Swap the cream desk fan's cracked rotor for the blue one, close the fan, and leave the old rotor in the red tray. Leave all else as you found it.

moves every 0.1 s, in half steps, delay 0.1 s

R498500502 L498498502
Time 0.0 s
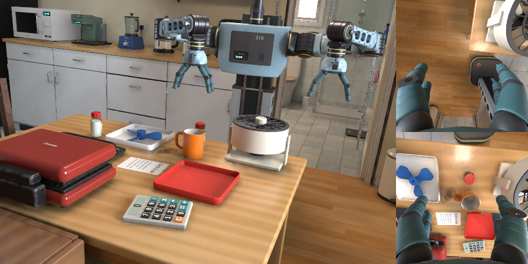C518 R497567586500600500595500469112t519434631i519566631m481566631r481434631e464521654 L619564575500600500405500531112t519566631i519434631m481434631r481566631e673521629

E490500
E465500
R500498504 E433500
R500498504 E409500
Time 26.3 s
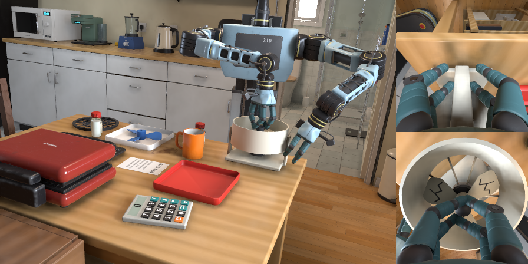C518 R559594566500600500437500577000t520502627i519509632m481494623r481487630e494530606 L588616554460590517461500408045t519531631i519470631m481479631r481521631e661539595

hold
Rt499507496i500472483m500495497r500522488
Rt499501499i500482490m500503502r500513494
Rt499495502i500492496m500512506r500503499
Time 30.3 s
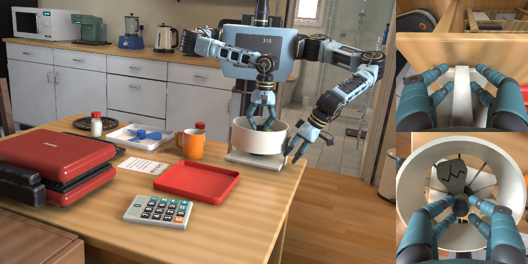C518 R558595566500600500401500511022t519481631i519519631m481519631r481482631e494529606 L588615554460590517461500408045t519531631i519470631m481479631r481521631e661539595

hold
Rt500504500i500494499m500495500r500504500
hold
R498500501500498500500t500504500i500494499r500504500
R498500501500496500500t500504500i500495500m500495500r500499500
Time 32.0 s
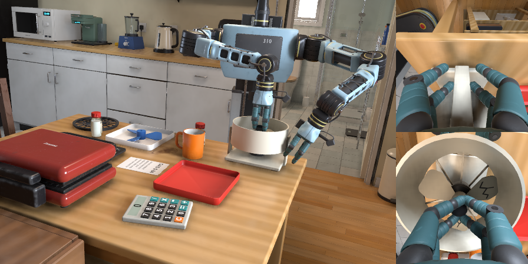C518 R559595565500600499491499400000t520501627i519509632m481501627r481488630e494529606 L588616554460590517461500408045t519531631i519470631m481479631r481521631e661538595

R497498508501340502500t498502499i500480490m500492496r500513494e501502497
R494502507501340502500
R493506503501340502500r500512495
R493508503501342502500i500479490e502504499
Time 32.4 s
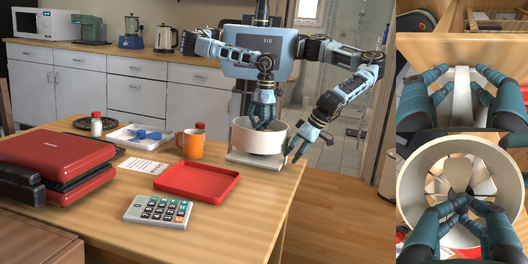C518 R559594566501600499572499430000t520501627i519510632m481499627r481488630e493530606 L588615554460590517461500408045t519531631i519470631m481479631r481521631e661538595

R494508500501342502500e504502499
R494508500501342502500e504500499
R494506500499342503500e502502499
R494506500499340503500m500496498
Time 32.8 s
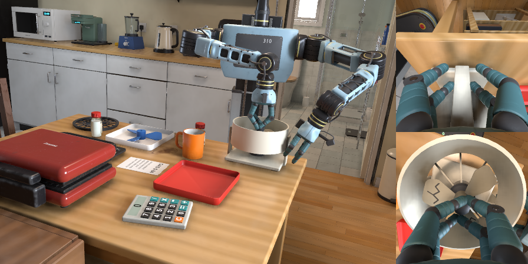C518 R559594566501600500599499511000t520502626i519511633m481497626r481487630e494530606 L588615554460590517461500408045t519531631i519470631m481479631r481521631e661539595

R492506501499340503500m500496498
R494506500498340501500e499502498
R494506502500342500500
R496506502500342500500m500499500r500515493
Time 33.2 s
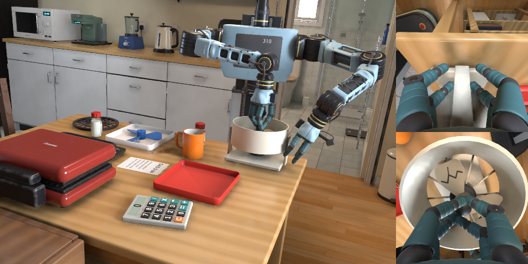C518 R558594566500600500555500584000t519499628i519509632m481494624r481486631e493530606 L588616554460590517461500408045t519531631i519470631m481479631r481521631e661539595

R502504504500342500500
R502504506500340500500e506502498
R500504506500340500500
R498504505499350503500
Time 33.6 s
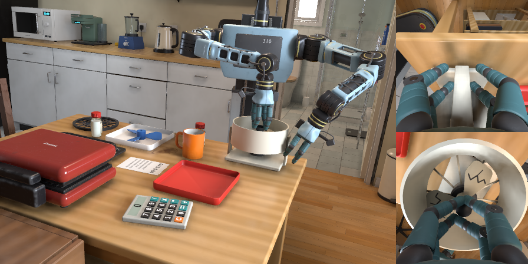C518 R559594566501600500470500595000t519498628i519508632m481493623r481485631e493530606 L588616554460590517461500408045t519531631i519470631m481479631r481521631e661538595

R496504506501390502500
hold
hold
R495504504500492500500
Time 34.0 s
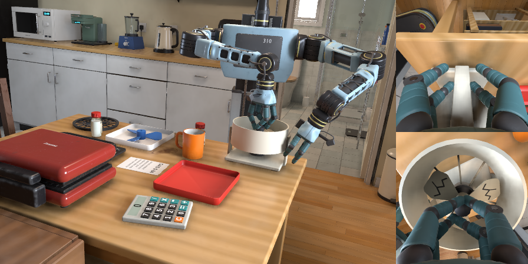C518 R559594566500600500429500571000t519498628i519508632m481493623r481485631e494531606 L588616554460590517461500408045t519531631i519470631m481479631r481521631e661538595

hold
hold
hold
R495504504501502502500t500504499i500484492m500503503r500515494
R495504504501504502500t500496501i500494496m500512506r500508497
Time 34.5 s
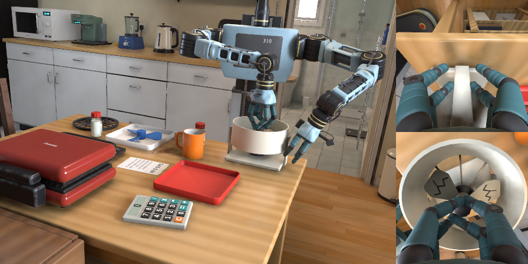C518 R559594566501600500428501570000t519498628i519508632m481493623r481485631e493531606 L588616554460590517461500408045t519531631i519470631m481479631r481521631e661538595

R495504504501506502500t500487502i500506498m500522508r500500499
R495504504500512500500t499485502i500510499m500525508r500497500
R495504504500530500500i500511500m500529509
R493506505500554500500m500532510
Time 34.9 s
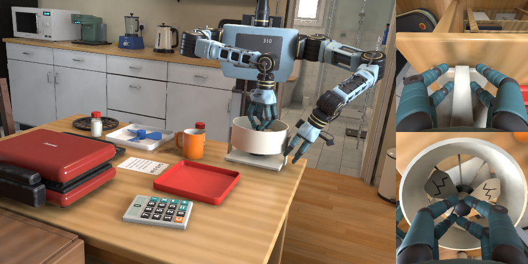C518 R559594566501600500433501574016t518483631i519516631m481499623r481483631e493531606 L588615554460590517461500408045t519531631i519470631m481479631r481521631e661538595

R493506503501590502500i500503500m500534510e504496499
R491508504501624502500m500537510e504494499
R491508504501646502500m500539509
R491510506501658502500m500540508
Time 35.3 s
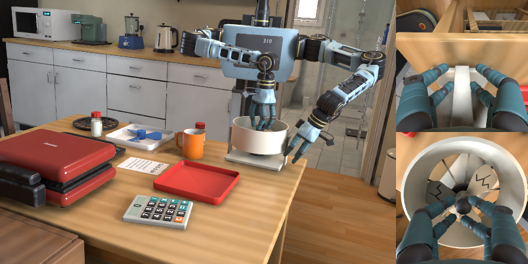C518 R559594566500600500485500599020t518482631i519518631m481520631r481482631e493530606 L588616554460590517461500408045t519531631i519470631m481479631r481521631e661538595

R496504501500660500500m500511502
R501500502500660500500m500488499e507496497
R501498502500660500500m500481498
R499498503500660500500
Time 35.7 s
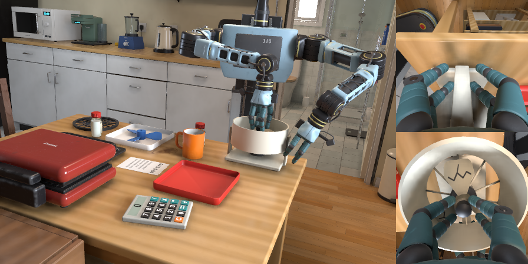C518 R558595566500600500568500573020t518482631i519518631m481526632r481482631e493530606 L588615554460590517461500408045t519531631i519470631m481479631r481521631e661538595

R499500503500660500500
R498500501500660500500e502500499
R498500501500660500500m500498500
R498498501499660498500
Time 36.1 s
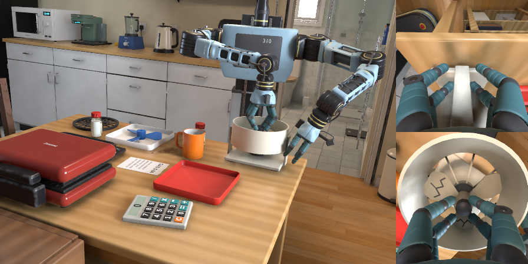C518 R558595566500600500600500492020t518482631i519519631m481519631r481482631e494530606 L588616554460590517461500408045t519531631i519470631m481479631r481521631e661538595

R499498503499660498500e499498498
R499500503499660498500
R499500503500660500500e502496499
R499500503500660500500
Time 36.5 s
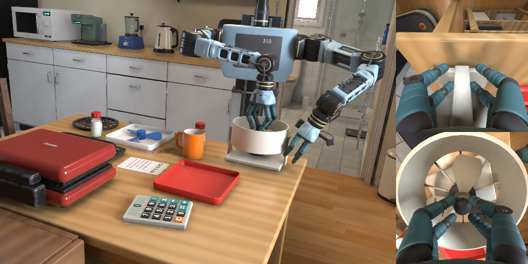C518 R559595566500600500556500417020t518482631i519519631m481519631r481482631e494530606 L588615554460590517461500408045t519531631i519470631m481479631r481521631e661538595

R498498501500660500500e502496499
R497498503499660498500
R497500503499660498500e497496499
R497500503499660498500
